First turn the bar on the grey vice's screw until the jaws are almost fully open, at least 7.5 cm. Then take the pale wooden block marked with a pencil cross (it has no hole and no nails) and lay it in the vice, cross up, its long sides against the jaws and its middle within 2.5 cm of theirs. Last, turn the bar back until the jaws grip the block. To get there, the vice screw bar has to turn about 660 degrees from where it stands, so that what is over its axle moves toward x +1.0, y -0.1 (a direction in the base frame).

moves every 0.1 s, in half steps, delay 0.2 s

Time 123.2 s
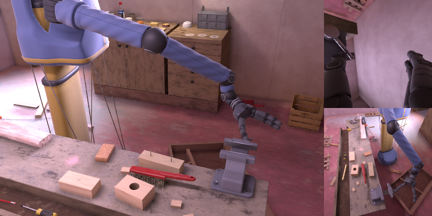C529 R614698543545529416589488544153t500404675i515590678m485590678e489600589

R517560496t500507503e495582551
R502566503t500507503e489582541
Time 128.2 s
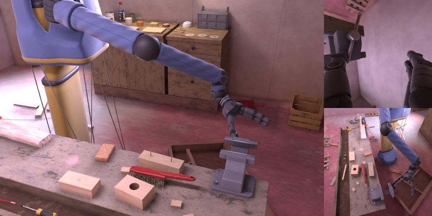C529 R601698551546528416589487544153t500404675i515590678m485590678e481602575

hold
R498496504t500505502
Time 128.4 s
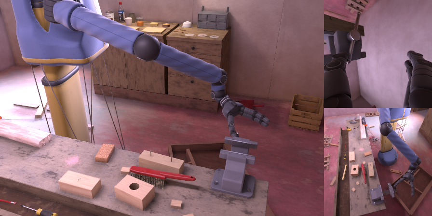C529 R601698551546528416589488545153t500407676i515590678m485590678e481602575

hold
R498496504
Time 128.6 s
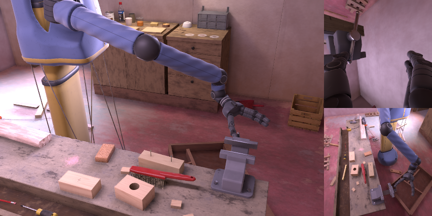C529 R601698551546528416589488545153t500408676i515590678m485590678e481602575

R501496516
R506494534t500503501
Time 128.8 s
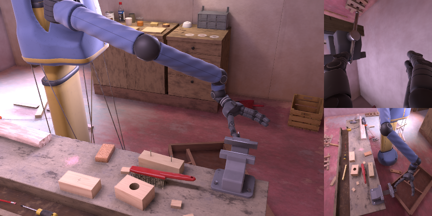C529 R601698551546528416589487545153t500409677i515590678m485590678e481602575

R502486554504500502500t500502501
R489474563509500506500t500499500e507500510
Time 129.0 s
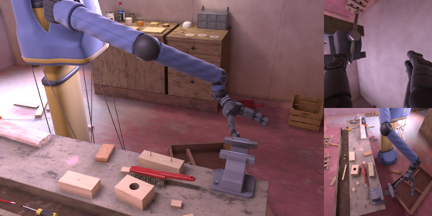C529 R601698552546528416589487545153t500409677i515590678m485590678e481603576

R463462549512500511500t500497499
R438454522517500515500t500497499
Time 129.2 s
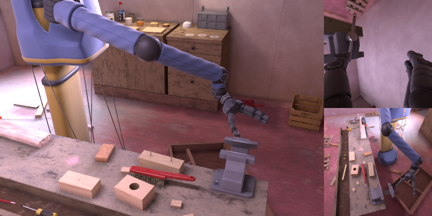C529 R602697557546530416589487544153t500412678i515590678m485590678e482604577

R418458492519502514500
R410466473519504511500e452480426
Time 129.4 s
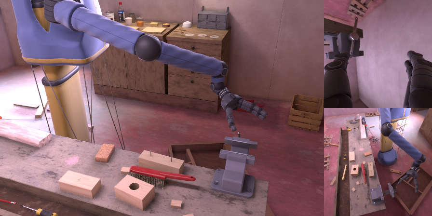C529 R599694563545535418589489544153t500410678i515590678m485590678e481603575

R409478464518506510500e459456434
R407482461517506508500e463424436
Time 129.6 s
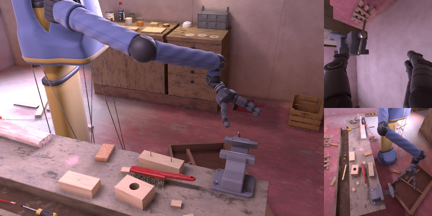C529 R591689563543544421589490544153t500409677i515590678m485590678e475602567

R402486457517506508500e459408434
R399488452519508507500e451410436
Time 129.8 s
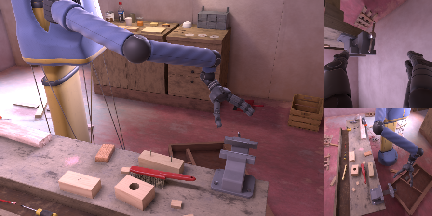C529 R581687559541551424590490542153t500408677i515590678m485590678e470597559

R394490445519508507500e433432431
R395492442519508507500e416460423
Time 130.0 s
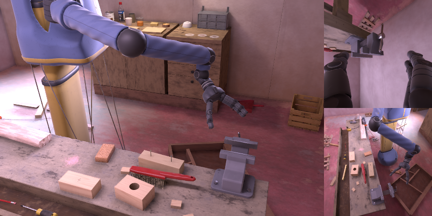C529 R571686554539556427591489540153t500408677i515590678m485590678e465587552

R395498442519508507500
R398494443518508505500
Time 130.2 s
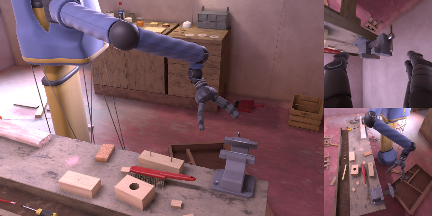C529 R560685548537561430592488537153t500408677i515590678m485590678e458579544

R399498444518510505500
R398496447518510505500
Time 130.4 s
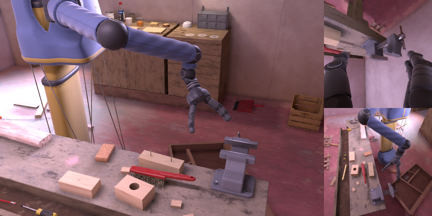C529 R549685542534566433593487534153t500408677i515590678m485590678e448576536

R397496448517510503500e390492438
R396496451517510503500e389490444
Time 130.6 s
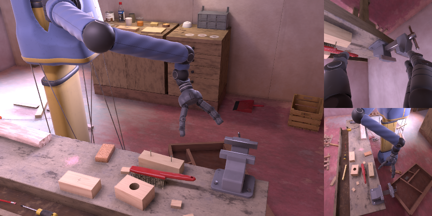C529 R536685535530572437595486529153t500408677i515590678m485590678e431576525

R394496452517510503500e383496450
R397496453517512503500e386498458
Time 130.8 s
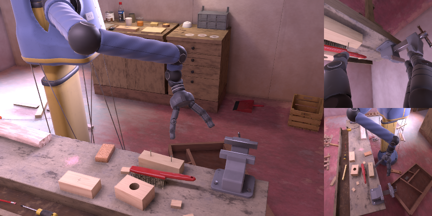C529 R524686529527576441596485525153t500408677i515590678m485590678e419574519

R395498454517512503500e382502463
R397498456517512503500e382500470
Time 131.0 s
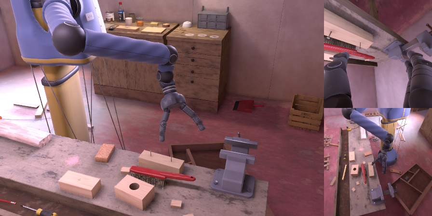C529 R516685525525579444596485522153t500408677i515590678m485590678e412574516

R396500458517514503500e385502475
R395496457516514502500
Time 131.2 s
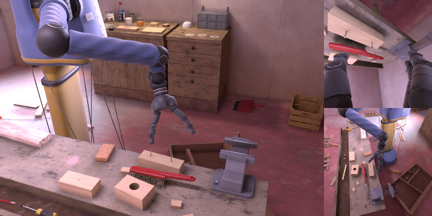C529 R505685520522582448597485516153t500408677i515590678m485590678e400574513

R395498457514514503500
R393498458514514503500
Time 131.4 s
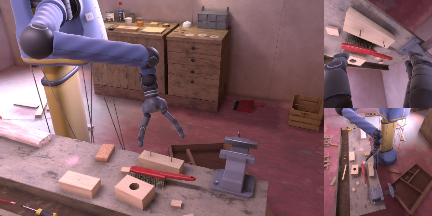C529 R493686516518586452598485511153t500408677i515590678m485590678e387574510

R397498460516514502500
R395498461516516502500
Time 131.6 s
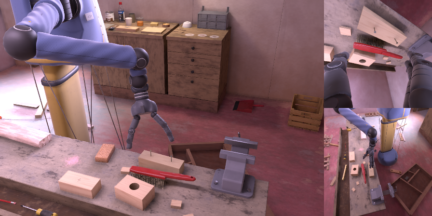C529 R482686511516588456599485505153t500408677i515590678m485590678e374574508

R395498461517516503500
R394498459515516505500
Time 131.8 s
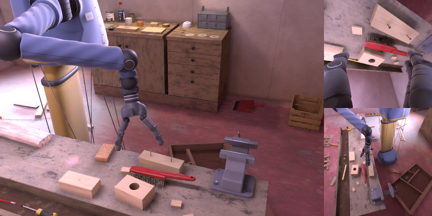C529 R468686505512591461599485497153t500408677i515590678m485590678e355575508

R393498461514516503500
R394500462514516503500e396508520
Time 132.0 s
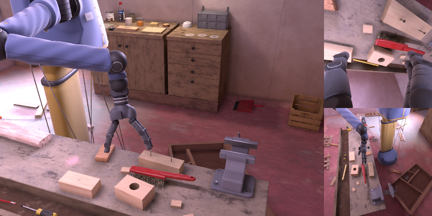C529 R459686502510593465599486492153t500408677i515590678m485590678e349575509

R394498462516516502500e403512523
R394498462516516502500e405514527
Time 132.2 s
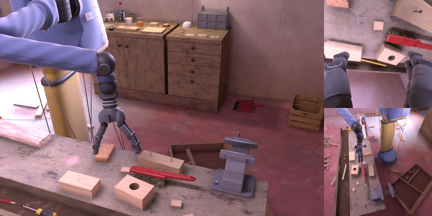C529 R447687498507595469598488485153t500408677i515590678m485590678e338575511

R395500464514516503500
R399500466512516504500
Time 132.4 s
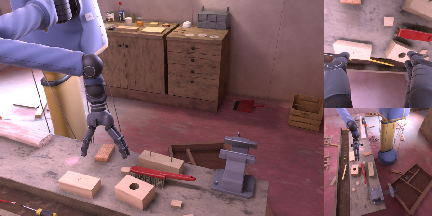C529 R433687492504597476597490477153t500408677i515590678m485590678e321577515

R418500473509512503500
R440498482508508502500e461486514
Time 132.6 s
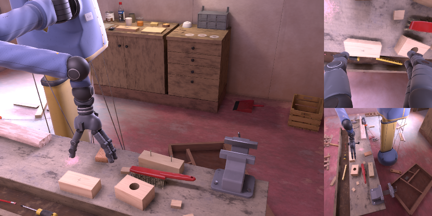C529 R422687489503598481595492471153t500408677i515590678m485590678e313577518

R470496491e483484507
R489496498501502502500
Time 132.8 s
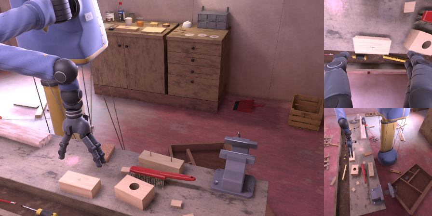C529 R414688486501599484594494468153t500408677i515590678m485590678e310577519

hold
hold
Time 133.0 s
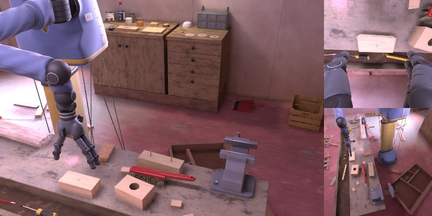C529 R411688485501599486594494466153t500408677i515590678m485590678e308575520

hold
R498496504t500497499i500503499m500503499
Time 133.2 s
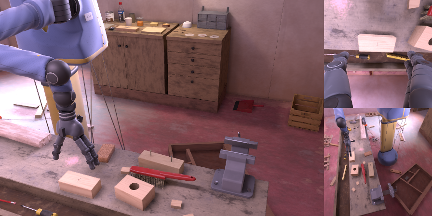C529 R411687485500599486594495465153t500408677i515590678m485590678e308575520

Rt500489493i500511494m500511494
Rt500480487i500521488m500521488
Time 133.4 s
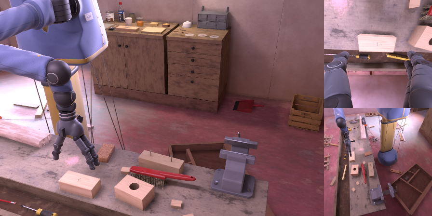C529 R411688485500599486594495465153t500408677i515590678m485590678e308575520

Rt500477482i500524484m500524484
Rt500482485i500519486m500519486
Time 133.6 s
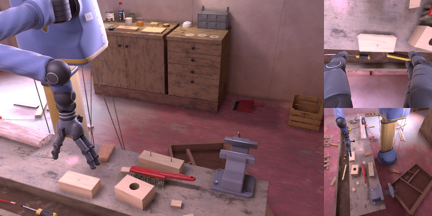C529 R410687485500599486594495465153t500402674i515596675m485596675e308575520

hold
Ri500505496m500505496
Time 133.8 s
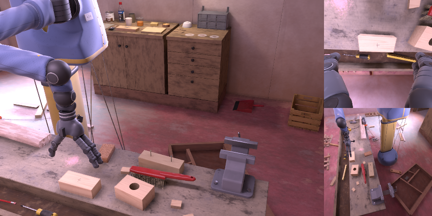C529 R411687485500599486594495466153t500388663i515611666m485611666e308575520

hold
Rt500502502i500498501m500498501
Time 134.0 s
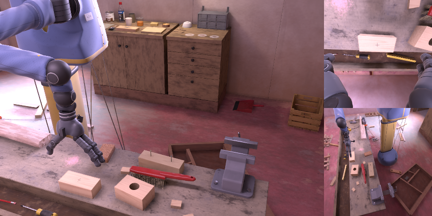C529 R411687485500599486594495466153t500382657i515617661m485617661e308575520

R498508504t500510509i500488508m500488508
R497522502t500512511i500487509m500487509
R498548501501500497500t500512510i500488508m500488508
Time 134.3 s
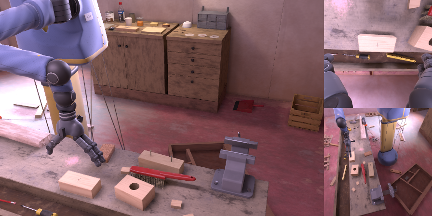C529 R411687485500599486594495466153t500381656i515618660m485618660e308575520

R501574502t500512509i500492506m500492506
R499590503t500507504i500493504m500493504
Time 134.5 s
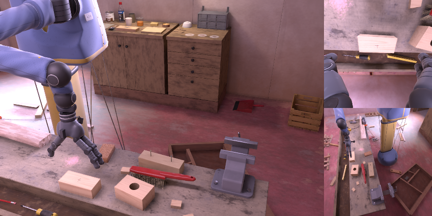C529 R410690485500599486594495465153t500388663i515610666m485610666e308575520

R498590501502500499500t500505504i500494504m500494504e533504488
R498572501t500505502i500495502m500495502e527506490
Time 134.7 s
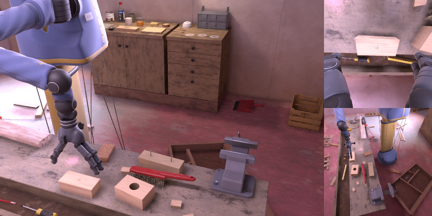C529 R411698485501599486594494465153t500395668i515604670m485604670e310575519

R499548503t500499499i500499500m500499500e517508493
R496522505t500501500i500499501m500499501e509502496
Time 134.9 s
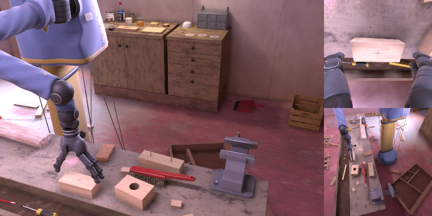C529 R410709485501599487594495465153t500399671i515601672m485601672e314575518

R498504504t500499500
hold
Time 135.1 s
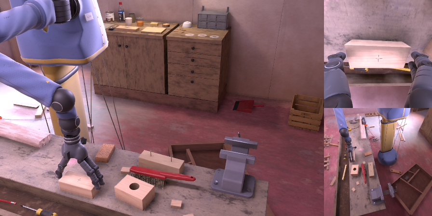C529 R410715484501599487594495465153t500401672i515598673m485598673e316576517

Rt500499500i500499501m500499501
Rt500508505i500491505m500491505
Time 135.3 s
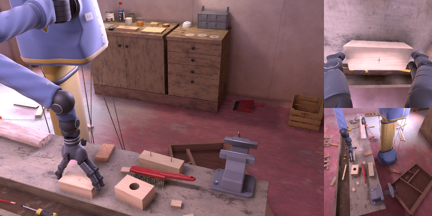C529 R410716485501599487594494465153t500400671i515599673m485599673e316575517

Rt500512505i500487505m500487505
Rt500513504i500487503m500487503
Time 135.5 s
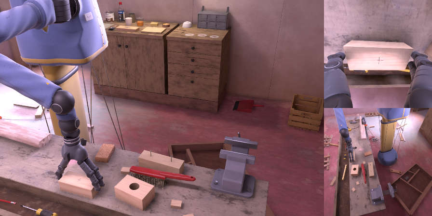C529 R410716485501599487594494465153t500400672i515598674m485598674e316576517

Rt500507501i500501500m500494501
Rt500508504i500494503m500494503
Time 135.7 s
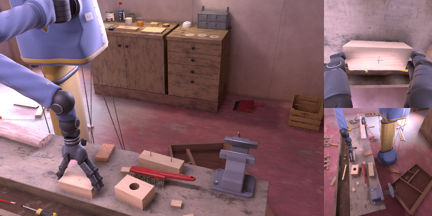C529 R410716485501599487594494465153t500405675i515593677m485592677e316576517

Rt500520507i500484506m500485506
Rt500528509i500474508m500477508
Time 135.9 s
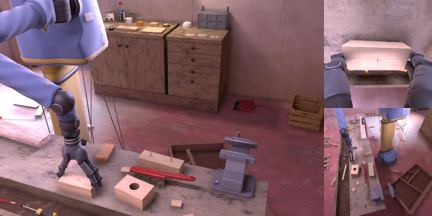C529 R410716485501599487594494466153t500409675i515591677m485589677e316576517

Rt500528508i500476507
Rt500534508i500470506m500470506
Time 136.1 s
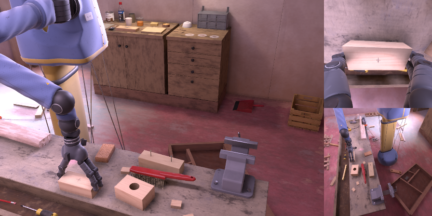C529 R410716485501599487594494465153t500409676i515591678m485590677e316576517

hold
Ri500471506m500471506
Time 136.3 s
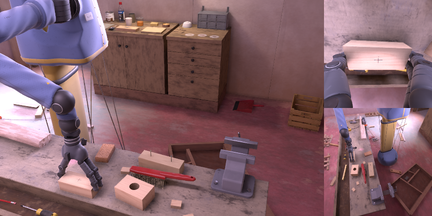C529 R411715485501599487594494466153t500410676i515590678m485589678e317576517

hold
hold
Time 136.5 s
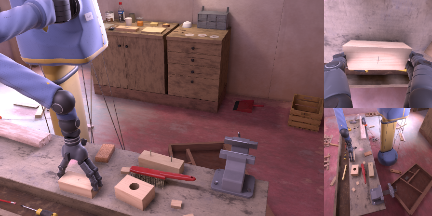C529 R410716485501599487594495465153t500410676i515588678m485588678e317576517

R498492504
R498482504
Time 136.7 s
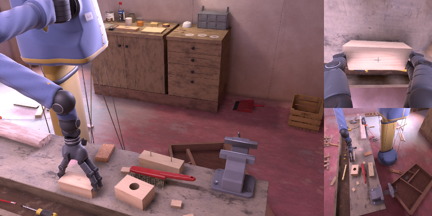C529 R410716485501599487594495465153t500410676i515589677m485588678e317576516

R497464502
R499446503
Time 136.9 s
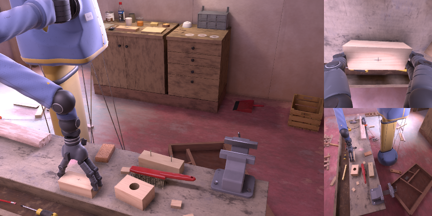C529 R410715485501599487594495465153t500410676i515589677m485588678e317576517

R498434504
R498432504
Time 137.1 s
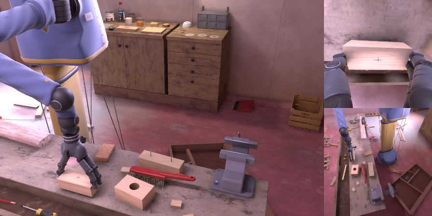C529 R410711485501599487594494465153t500410676i515589677m485588678e315575517

R499446503
R499464503
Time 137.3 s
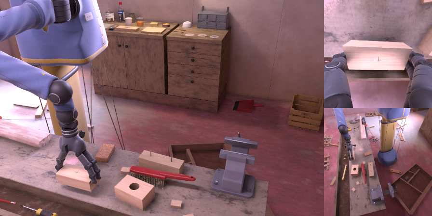C529 R410704485502599487594494466153t500410676i515589677m485588678e312575518

R501480502e498508501
hold
